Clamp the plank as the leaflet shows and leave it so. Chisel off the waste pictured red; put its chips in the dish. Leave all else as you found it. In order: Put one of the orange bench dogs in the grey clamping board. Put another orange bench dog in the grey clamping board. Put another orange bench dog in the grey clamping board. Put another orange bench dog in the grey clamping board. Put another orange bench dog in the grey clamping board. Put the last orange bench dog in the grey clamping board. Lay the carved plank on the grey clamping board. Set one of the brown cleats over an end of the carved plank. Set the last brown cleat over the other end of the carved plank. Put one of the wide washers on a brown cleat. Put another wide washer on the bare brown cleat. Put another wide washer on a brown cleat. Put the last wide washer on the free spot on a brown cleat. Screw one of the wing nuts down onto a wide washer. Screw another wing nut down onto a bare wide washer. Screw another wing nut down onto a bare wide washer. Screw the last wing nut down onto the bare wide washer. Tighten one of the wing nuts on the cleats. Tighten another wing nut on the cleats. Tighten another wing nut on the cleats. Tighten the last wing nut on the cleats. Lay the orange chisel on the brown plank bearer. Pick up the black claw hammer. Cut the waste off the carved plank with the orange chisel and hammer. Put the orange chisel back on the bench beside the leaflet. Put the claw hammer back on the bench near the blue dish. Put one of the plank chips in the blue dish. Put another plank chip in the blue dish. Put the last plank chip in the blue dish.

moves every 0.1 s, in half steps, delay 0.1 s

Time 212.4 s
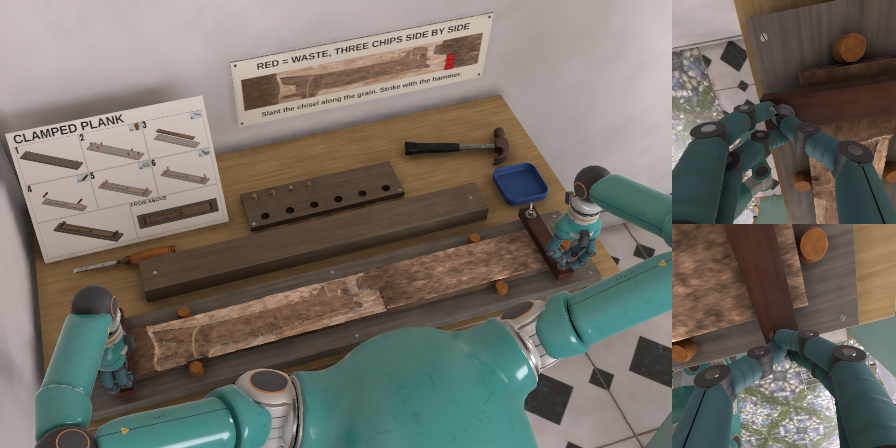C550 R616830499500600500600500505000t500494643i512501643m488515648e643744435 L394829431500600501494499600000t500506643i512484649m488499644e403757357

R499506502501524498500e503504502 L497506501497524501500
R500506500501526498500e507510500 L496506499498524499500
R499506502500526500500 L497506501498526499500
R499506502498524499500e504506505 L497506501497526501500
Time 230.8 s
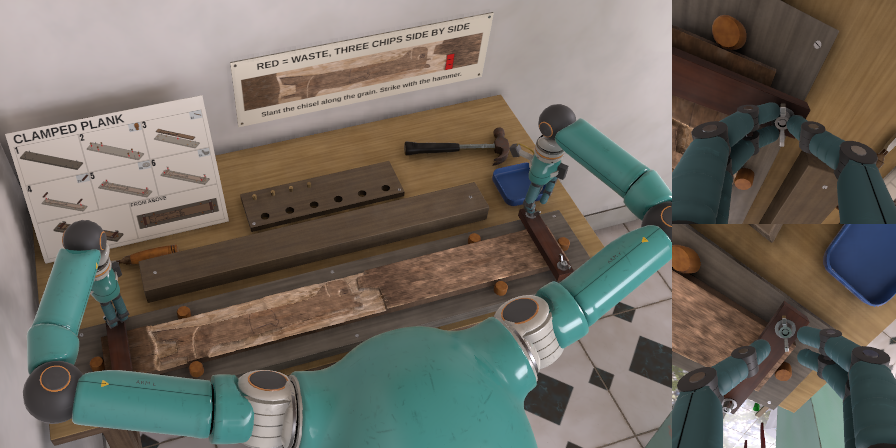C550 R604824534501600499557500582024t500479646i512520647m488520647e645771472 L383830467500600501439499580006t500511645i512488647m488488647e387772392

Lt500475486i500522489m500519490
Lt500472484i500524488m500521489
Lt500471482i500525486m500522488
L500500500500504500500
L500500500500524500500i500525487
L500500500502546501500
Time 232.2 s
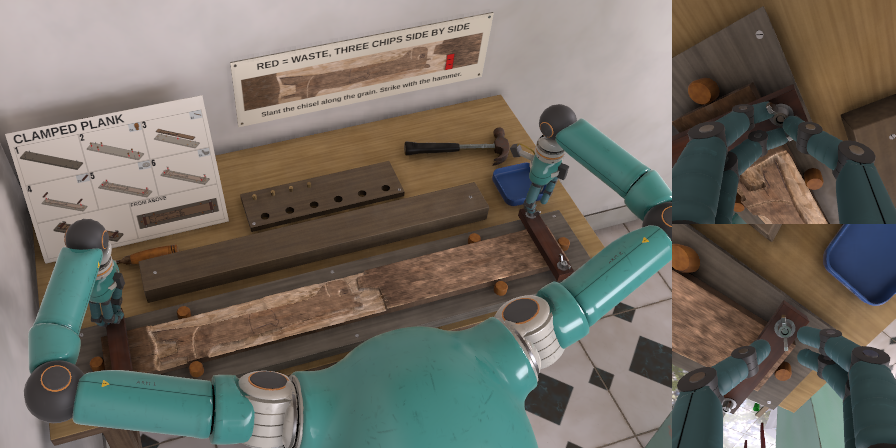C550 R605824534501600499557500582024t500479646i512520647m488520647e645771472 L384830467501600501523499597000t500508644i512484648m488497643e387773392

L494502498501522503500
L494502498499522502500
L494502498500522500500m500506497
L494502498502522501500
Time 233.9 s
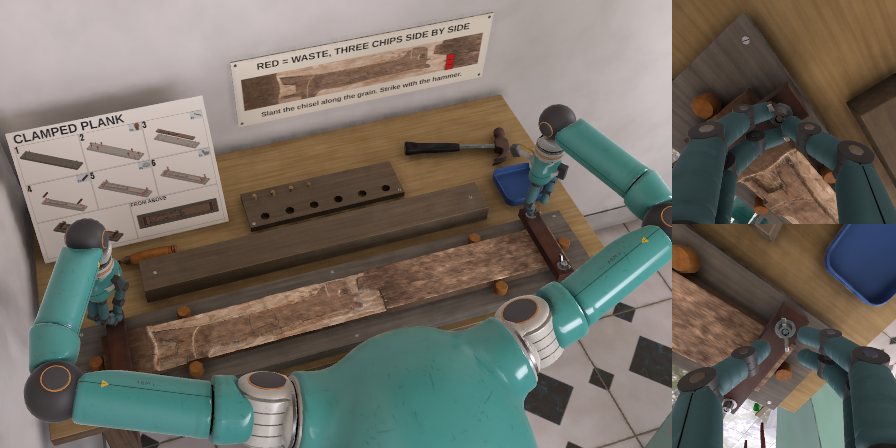C550 R604824534501600499557500582024t500479646i512520647m488520647e645771472 L384830467501600500526500596000t500506643i512486648m488494644e387773392

L497504498499462502500t500495498i500508497m500504499
Lt500504502i500496501m500502499
Lt500505501i500494501m500501498
Lt500507501i500493501m500499498
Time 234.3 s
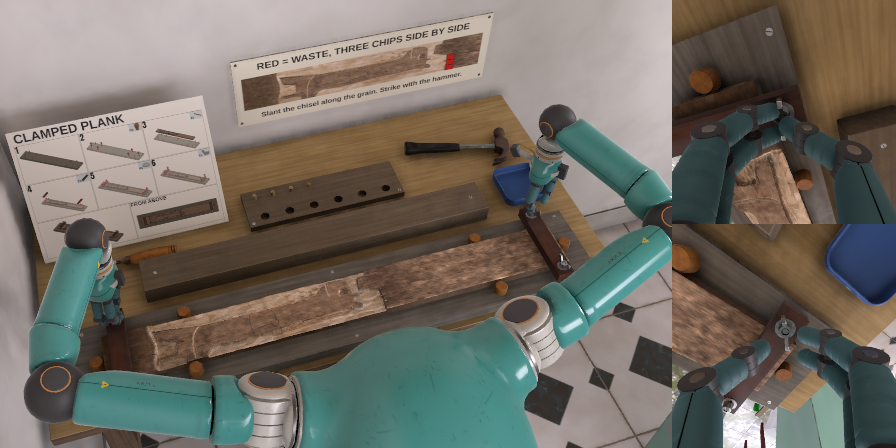C550 R605824534501600499557500582024t500479646i512520647m488520647e645771472 L384829467500600501505499600000t500505642i512486647m488492645e387773392

L497506501t500508502i500493501m500498499
Lt500515504i500495500m500491501
Lt500516503i500498499m500488502
Lt500511502m500491502
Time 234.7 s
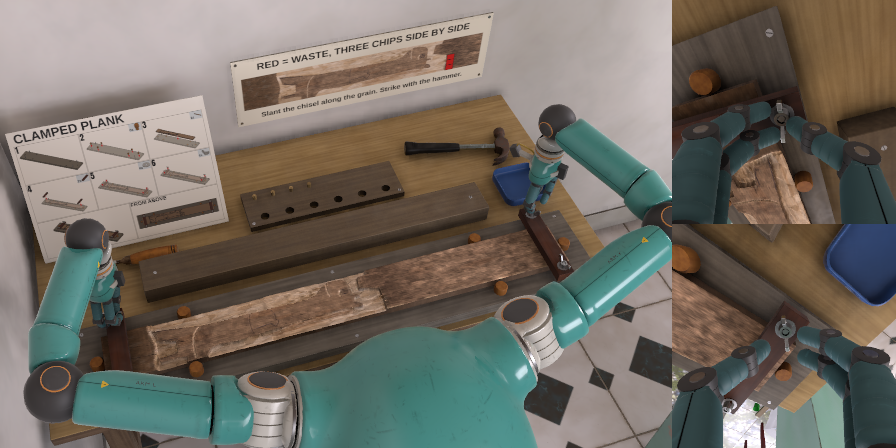C550 R604824534501600499557500582024t500479646i512520647m488520647e645771472 L384830467500600500504500600015t500516645i512479648m488487645e387773392

Lt500503500
R500498500 L500496500t500499500
R500488500 L500480500
R500474500 L500462500
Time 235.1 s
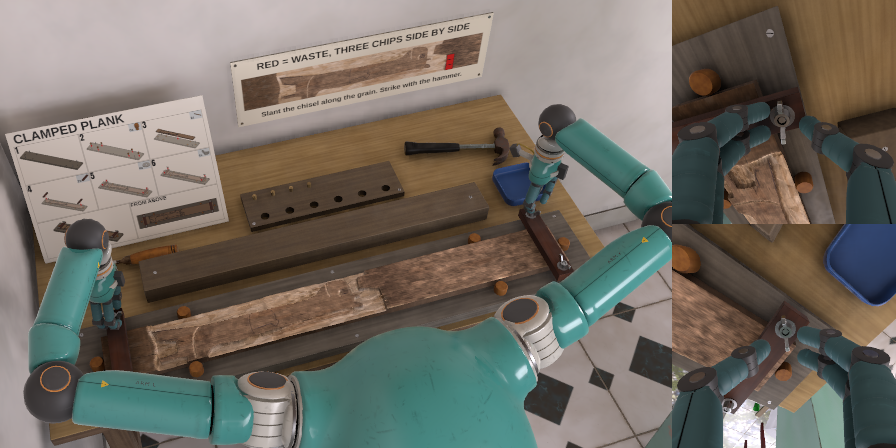C550 R604824534501600499557500582024t500479646i512520647m488520647e645771472 L384829467500600500504500600025t500522645i512479647m488480646e387773392

R500464500 L500444500i500501500
R498462499 L502436501
R498466499 L501444503
R500474500 L499458502
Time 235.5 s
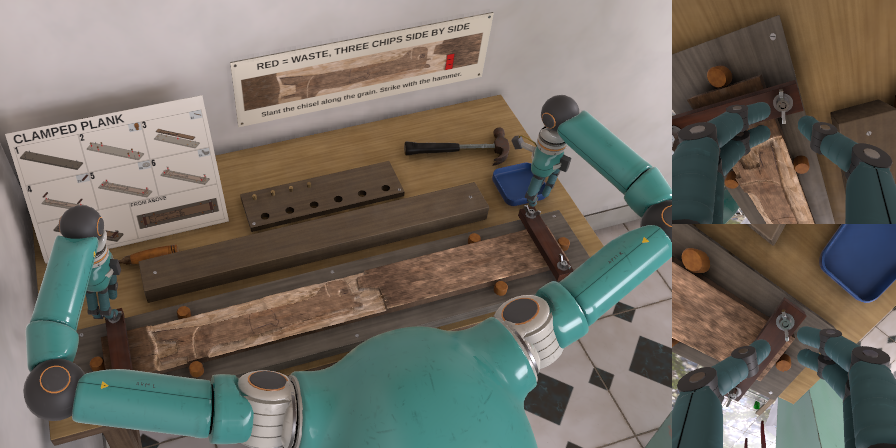C550 R604816534501600499557500582024t500479646i512520647m488520647e644770473 L384817467500600500504500600024t500521645i512480647m488480646e387772394

R500486500 L500478500
hold
L500500500
hold
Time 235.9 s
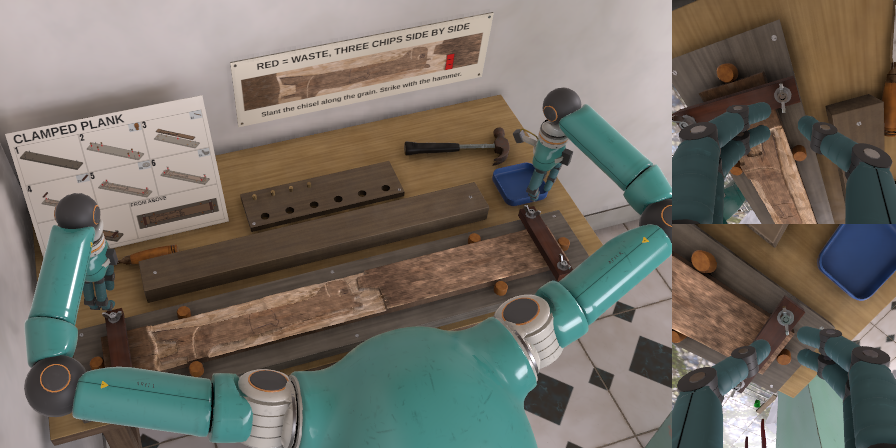C550 R604813534501600499557500582024t500479646i512520647m488520647e644770473 L384813467500600500504500600024t500521645i512480647m488480646e387772394

B501500500
B509497500
B523493500
B537489500
B548486500
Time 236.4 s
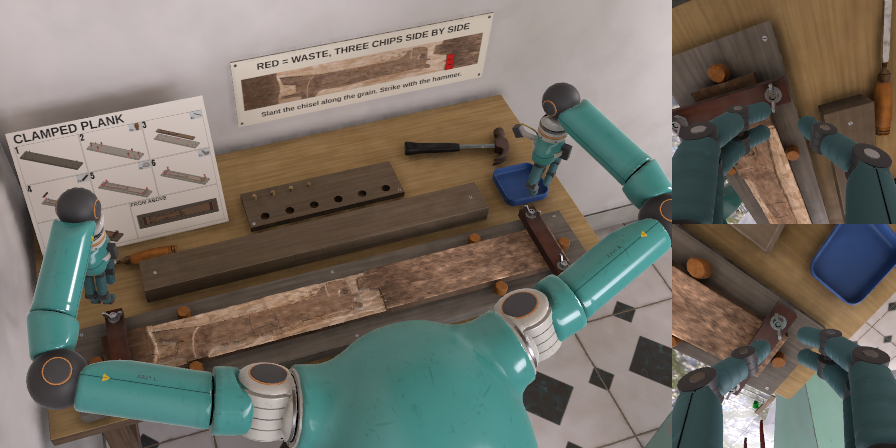C550 R604813543501600499557500582024t500479646i512520647m488520647e644770482 L384813476500600501504499600024t500521645i512480647m488480646e387772403

B552485500
B548486499
B539489499
B525493500
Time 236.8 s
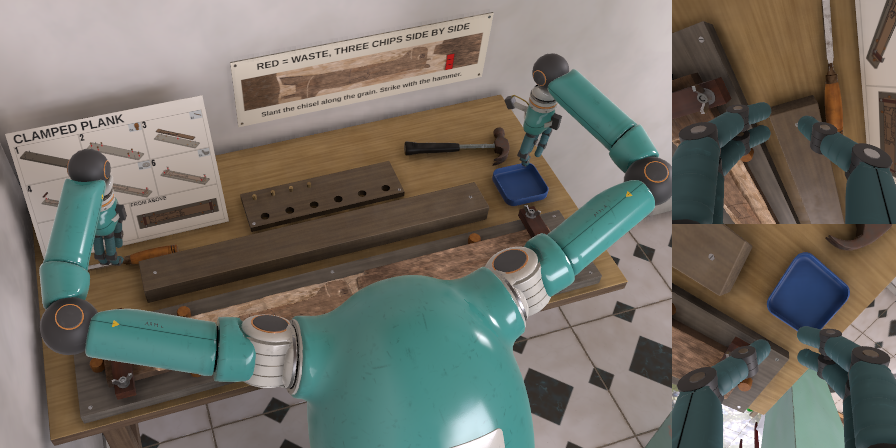C550 R604814565501600499557500582024t500479646i512520647m488520647e643770504 L383813499500600500505500600024t500521645i512480647m488480646e387772425

B510497500
hold
hold
hold
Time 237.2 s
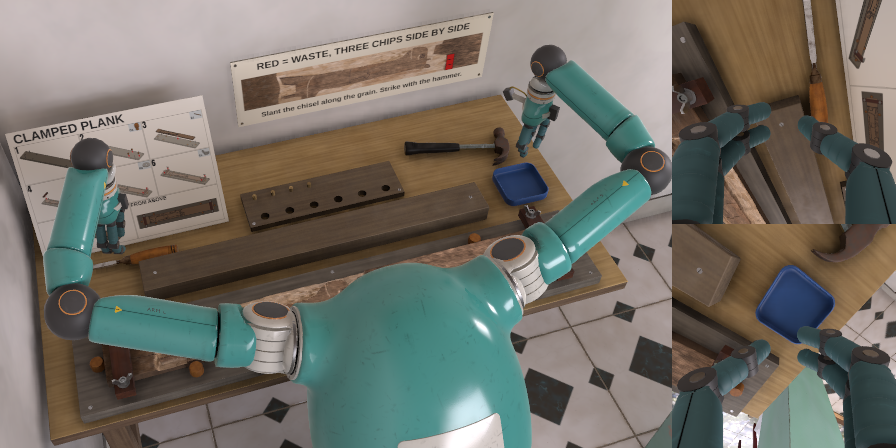C550 R604813567501600499557500582024t500479646i512520647m488520647e643770506 L383813500500600500504500600024t500521645i512480647m488480646e387772428

hold
hold
hold
L499500502t500501500i500499500m500499500
L495502514500494500500t500506500i500494500m500494500
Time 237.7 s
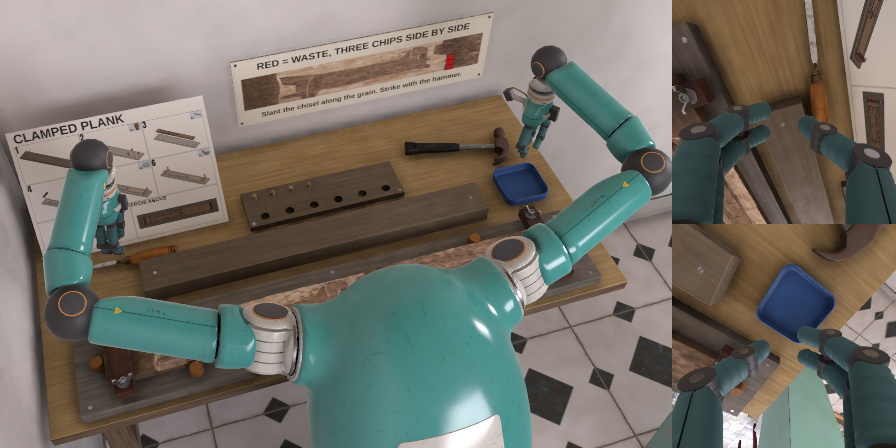C550 R604813567501600499557500582024t500479646i512520647m488520647e643770506 L383813501500600500505500600024t500521645i512480647m488480646e387772428

L492502526500486500500
L489508538500478500500
L487516544500472500500
L486536546500476500500
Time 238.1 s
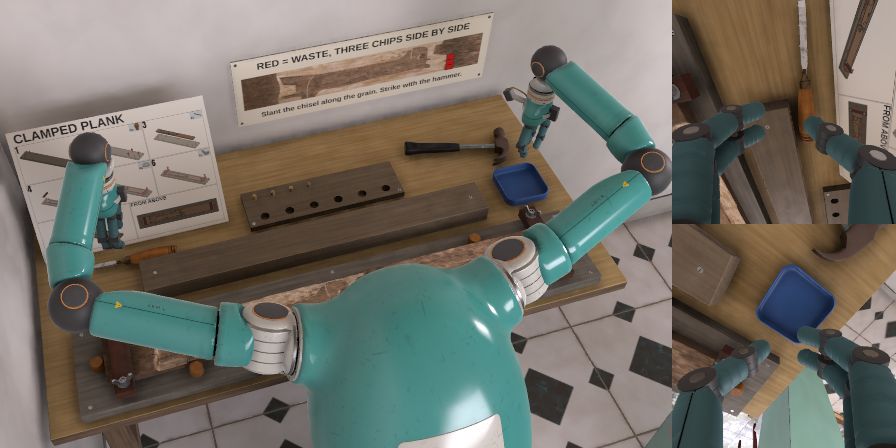C550 R604813567501600499557500582024t500479646i512520647m488520647e643770506 L381815508501600500489500599035t500527645i512475647m488474646e386776436

L486552541502482501500
L491568528
L495574511
L499564502
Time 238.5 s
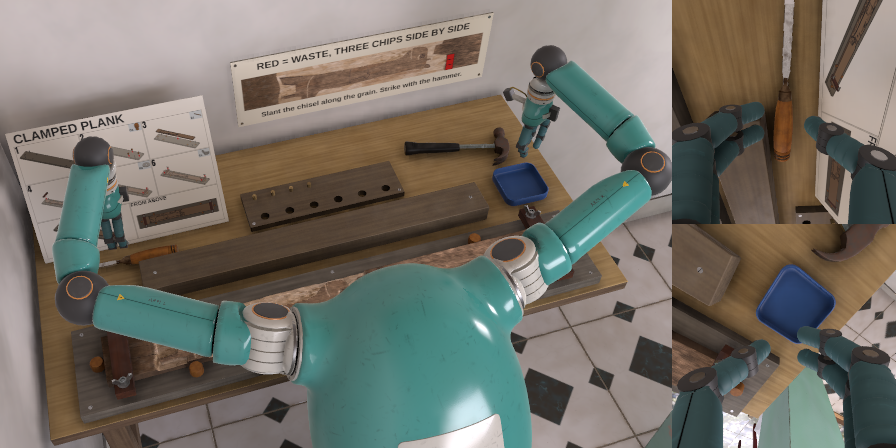C550 R604813567501600499557500582024t500479646i512520647m488520647e643770506 L379829514500600500481500598036t500527645i512474647m488474646e386781440

L500546500500500500500
L500522500
hold
hold
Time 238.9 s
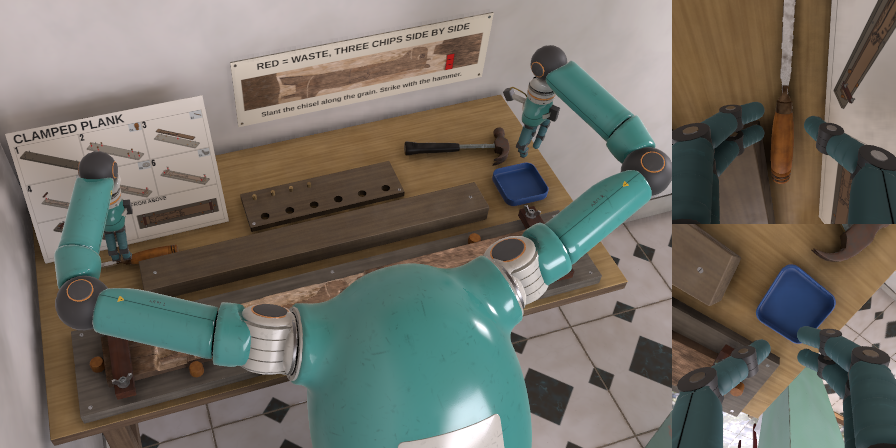C550 R604813567501600499557500582024t500479646i512520647m488520647e643770506 L379835514500600500481500598036t500527645i512474647m488474646e386783440

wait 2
L502520501
L502540501
L502546501
L502538501
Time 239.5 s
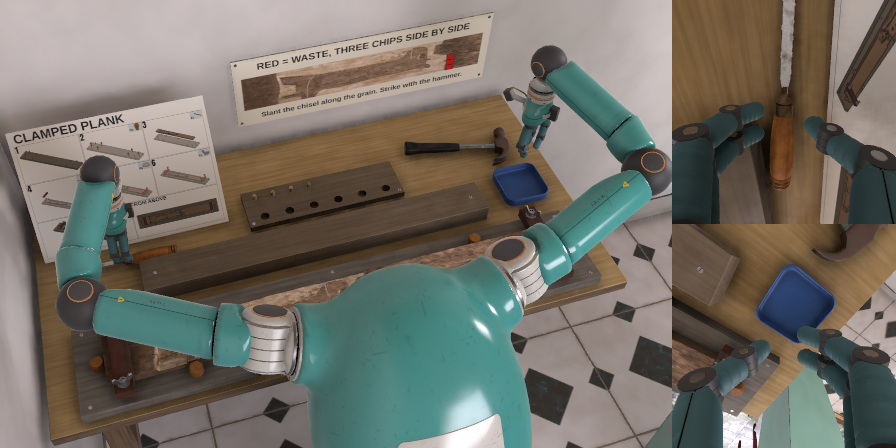C550 R604813567501600499557500582024t500479646i512520647m488520647e643770506 L379840515500600500481500598036t500527645i512474647m488474646e385785440

L503536499
L501530498
L500518500
hold
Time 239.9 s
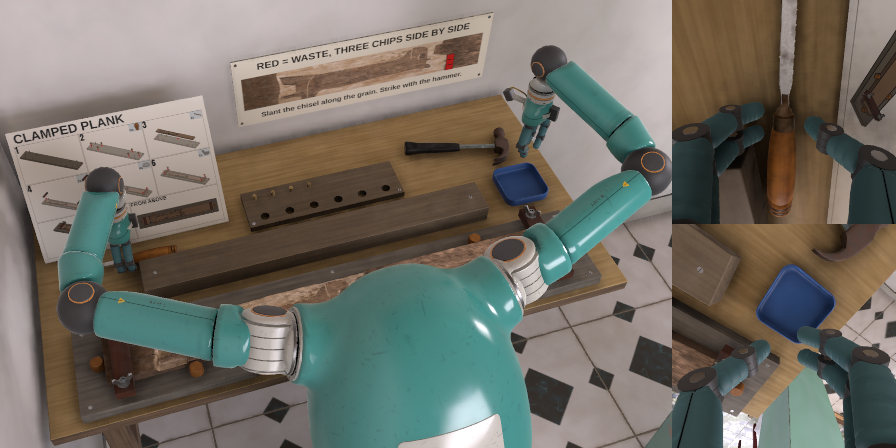C550 R604813567501600499557500582024t500479646i512520647m488520647e643770506 L379847514500600500481500598036t500527645i512474647m488474646e385787440

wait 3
L500500500t500497500i500502500m500502500
L500502500t500496499i500504499
Lt500497500i500504500m500503500
L500502500t500496500i500505500m500505500
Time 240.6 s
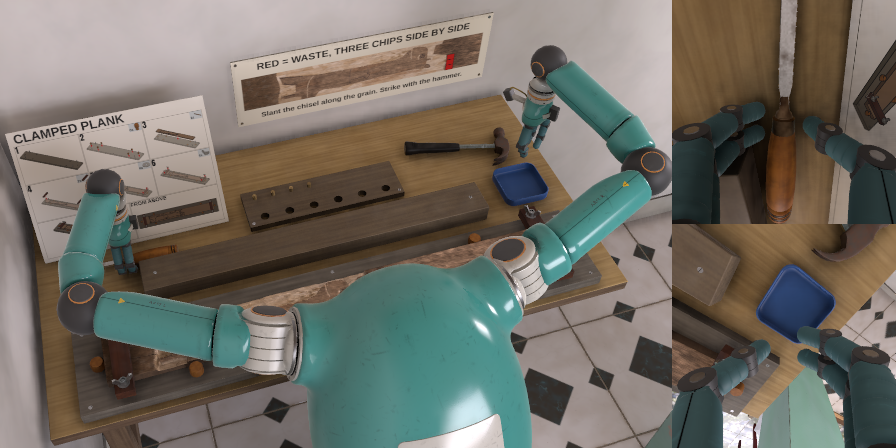C550 R604813567501600499557500582024t500479646i512520647m488520647e643770506 L379848515500600500481500598031t500525645i512477647m488476646e385787440

Lt500496500i500505500
Lt500496500i500505500m500505500
Lt500496500i500505500m500505500
Lt500496500i500505500
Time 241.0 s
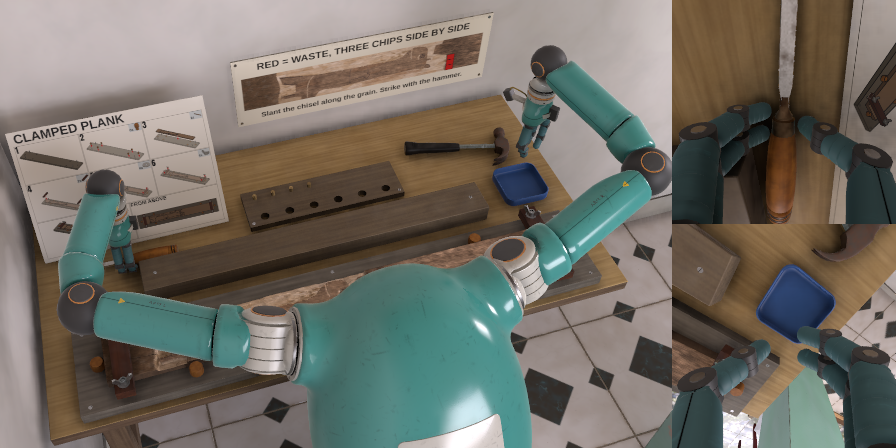C550 R604813567501600499557500582024t500479646i512520647m488520647e643770506 L379848515500600500481500598022t500520645i512482647m488481646e385787440

Lt500496500i500505500m500505500
Lt500496500i500505500m500505500
Lt500501500i500505500m500499500
Lt500499500i500501500m500502500
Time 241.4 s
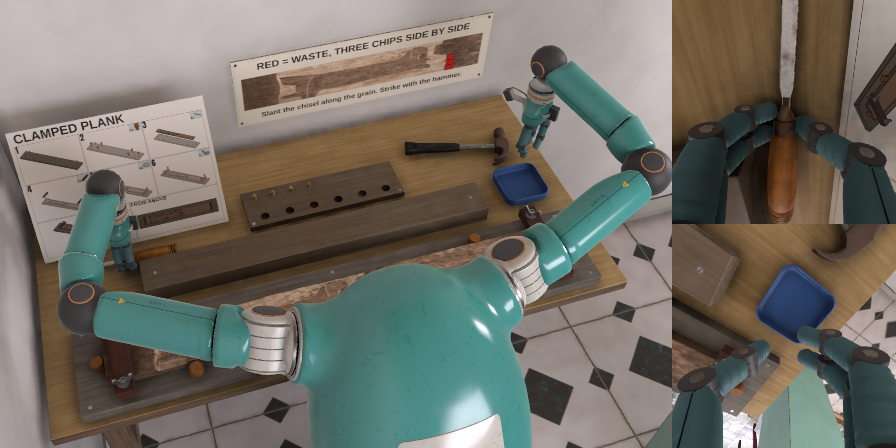C550 R604813567501600499557500582024t500479646i512520647m488520647e643770506 L379848515500600500481500598015t500517646i512487647m488484647e385787440

Lt500492497i500505498m500506498
Lt500485494i500510496m500511496
Lt500482492i500513494m500513494
Lt500484493m500513495
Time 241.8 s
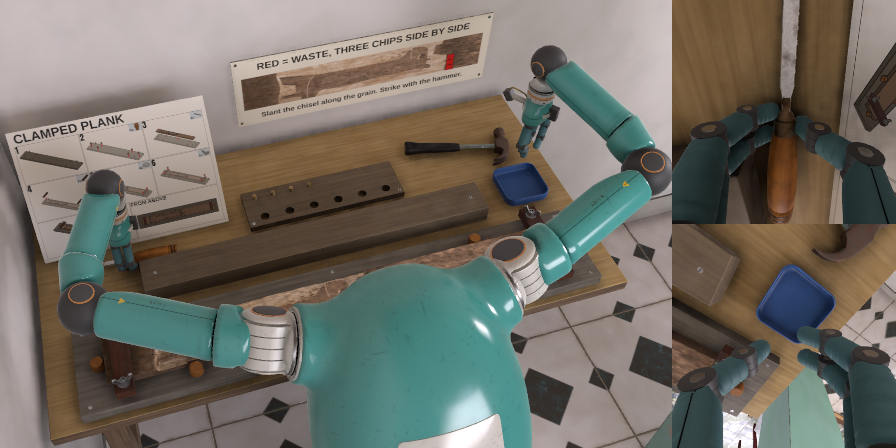C550 R604813567501600499557500582024t500479646i512520647m488520647e643770506 L379848515500600500481500598012t500516645i512488647m488485646e385787440

Lt500484493m500514495
hold
hold
R498500506500482500500t500497500i500503500m500503500 L500484500
R495500511500464500500 L500468500
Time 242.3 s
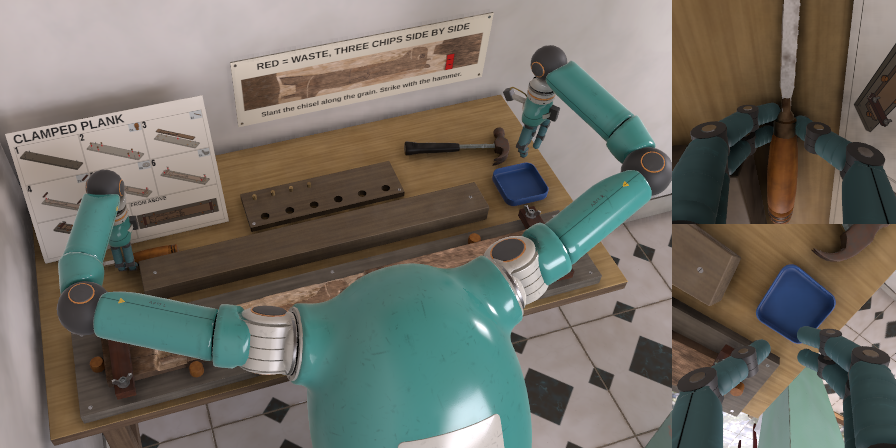C550 R604813568501600499553500585025t500478646i512520647m488520647e643770507 L379847515500600500481500598011t500516645i512489646m488485647e385787440

R492500519500446500500 L498456499
R490500522500434500500 L499448497
R489500524500426500500 L504432498
R489500524500424500500 L511420498
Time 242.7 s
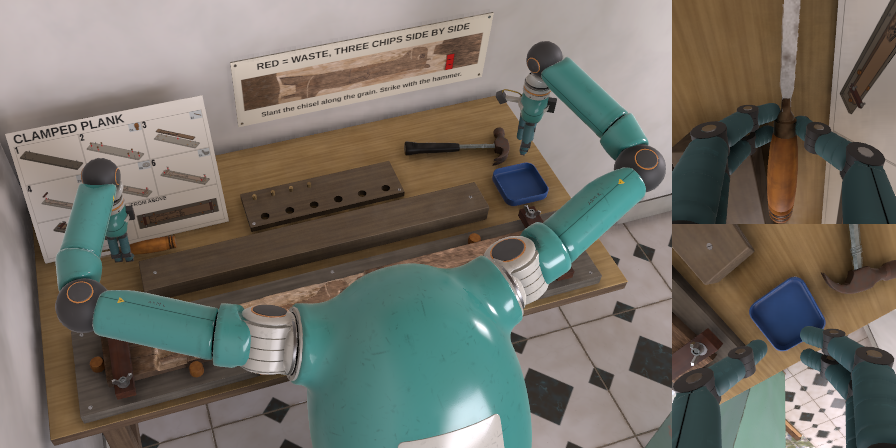C550 R602813572501600500509500600030t500476646i512523647m488523647e640773511 L379835514500600500481500598011t500516645i512489646m488485647e386783440

R489500524500424500500 L532430500499498502500
R489500524500424500500 L558446503e504480508
R490500525500424500500 L579470508500498500500
R490500525500424500500e485506519 L587490511500496500500
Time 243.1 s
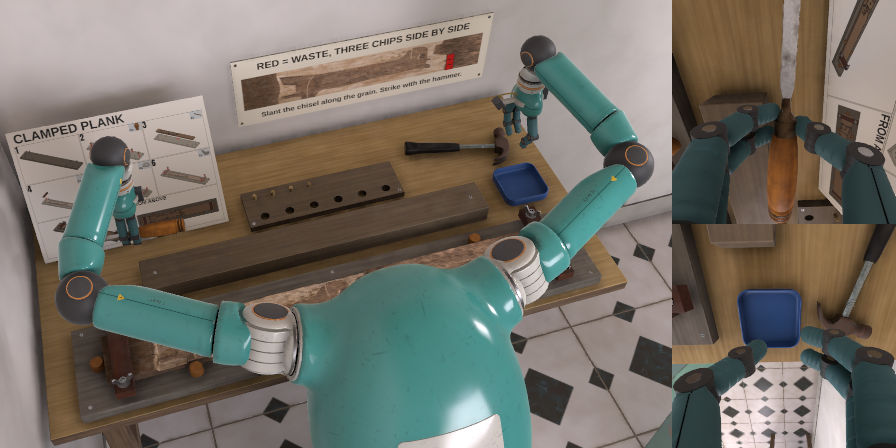C550 R599813577501600500455500589030t500476646i512523647m488523647e637775516 L390823515499600500480500598011t500516645i512489646m488485647e386780441

R488500525500422500500e482500519 L591500511
R488500525500424500500e483502518 L591500511501498498500
R489500524500424500500e482508519 L591502511499496497500
R490500525500424500500 L593500512
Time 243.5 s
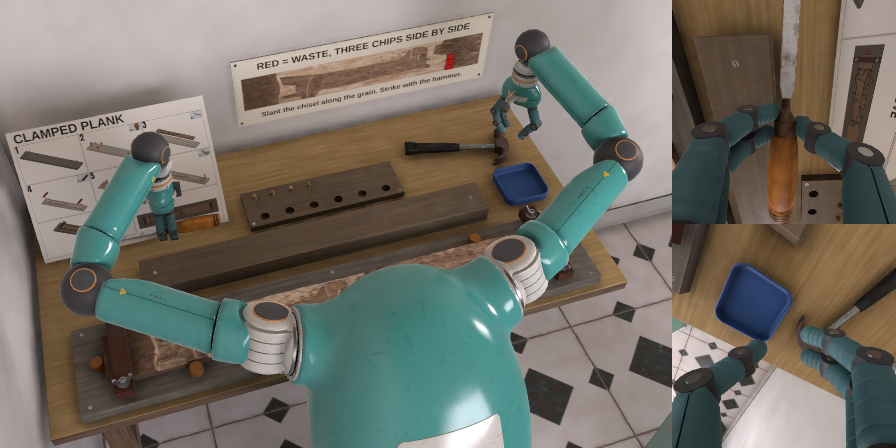C550 R597813583500600501414500550030t500476646i512523647m488523647e633776521 L410823517499600500477500597011t500516645i512489646m488485647e387781448

R490502525500422500500 L593502512500498500500
R489498524500422500500 L591500511501498498500
R489498524500424500500 L589502512501496498500
R489500524500424500500 L590500513e524502557
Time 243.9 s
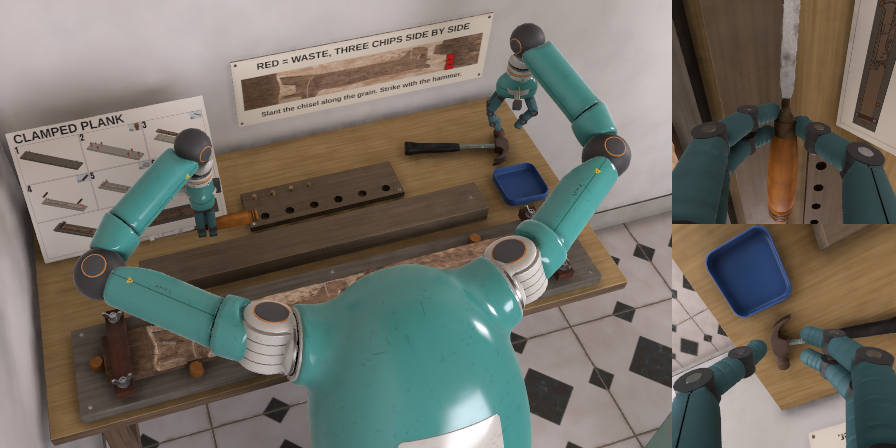C550 R594813588500600501400500495030t500476646i512523647m488523647e628778525 L430824520500600500475500597011t500516645i512489646m488485647e391784459

R489502524500424500500 L591500511498498499500e527492557
R491502523500424500500 L591500511e529490556
R493504522500424500500 L591502511501498498500e536498561
R491504520500422500500 L593500512501496498500e539496560
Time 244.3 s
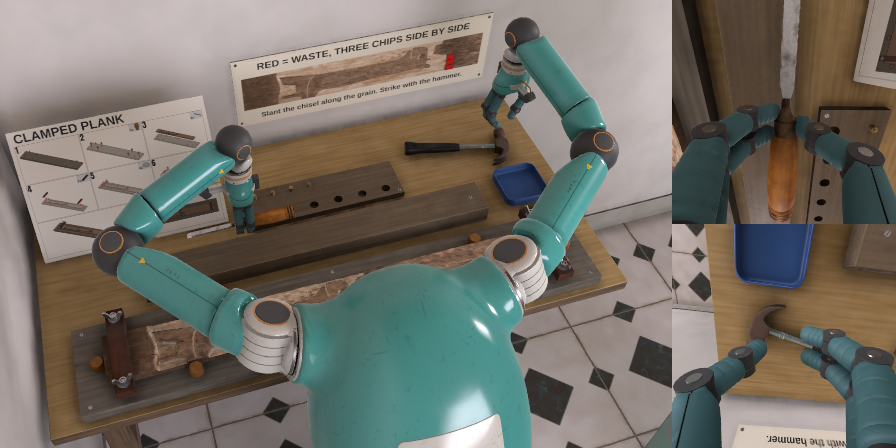C550 R592813593499600500418499442030t500476646i512523647m488523647e624779529 L450824522500600500474500597011t500516645i512489646m488485647e398783472

R491506520501424498500 L591500511e546484560
R490506518501424498500 L590500510500498500500e548482557
R492508516500424500500 L590500513
R493512517500424500500 L589504512501496498500
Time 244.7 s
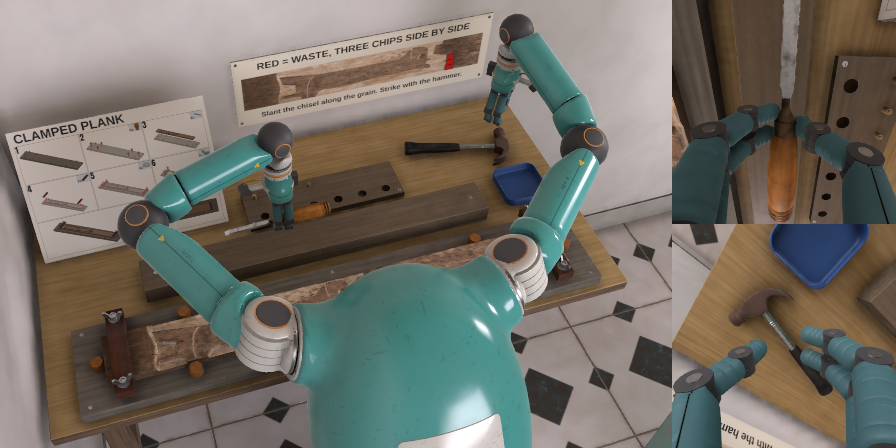C550 R590815597499600500463500407030t500476646i512523647m488523647e620779532 L470824525499600500472500596011t500516645i512489646m488485647e409781485

R492518519500430500500 L581510512
R491526520500440500500 L571516512
R491554520501464498500 L558524510
R492580519 L547530510
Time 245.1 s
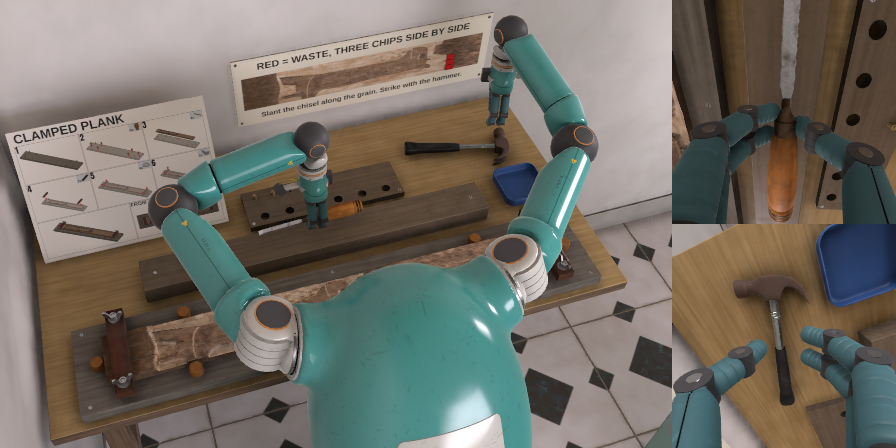C550 R588822601500600500504500400030t500476646i512523647m488523647e616782534 L486828527500600500471500596011t500516645i512489646m488485647e420783495

R495576511 L535530509
R498554503 L526526508
R500526500 L514514505
R500508500500500500500 L504504501
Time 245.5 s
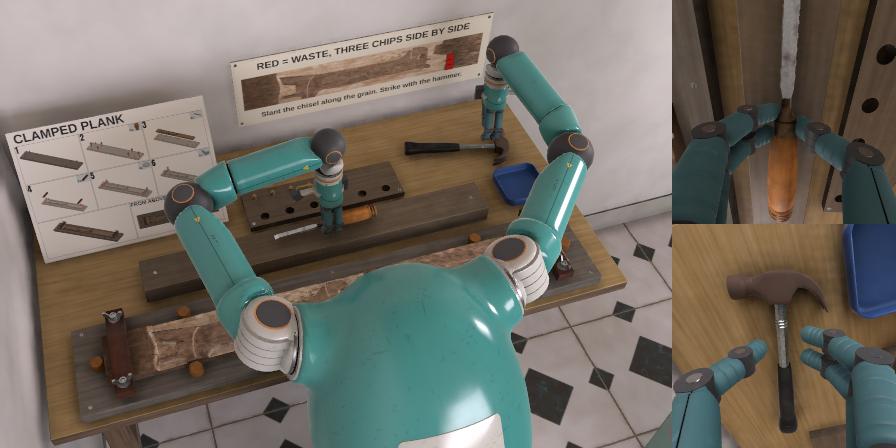C550 R588834603500600500504500400030t500476646i512523647m488523647e616787535 L492833529500600500471500596011t500516645i512489646m488485647e424786498

hold
hold
L500500500
L500504500
L500506500
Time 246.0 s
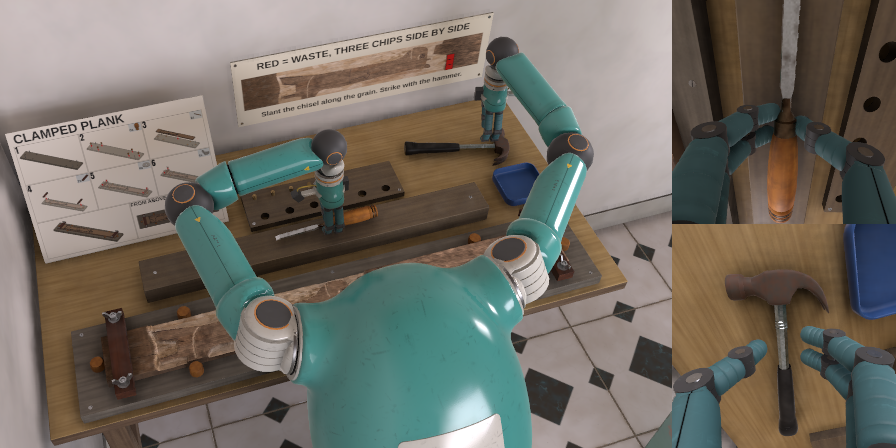C550 R588834603500600500504500400030t500476646i512523647m488523647e616787535 L492833529500600500471500596011t500516645i512489646m488485647e424786498

L500508500
L500508500
L500508500
L500508500
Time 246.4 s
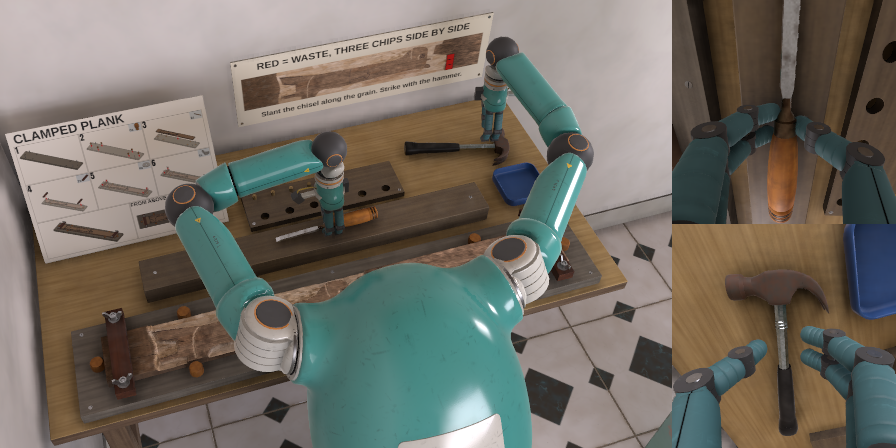C550 R588834603500600500504500400030t500476646i512523647m488523647e616787535 L492835529500600500471500596011t500516645i512489646m488485647e424787498

L500510500
L500508500
L500500500
hold
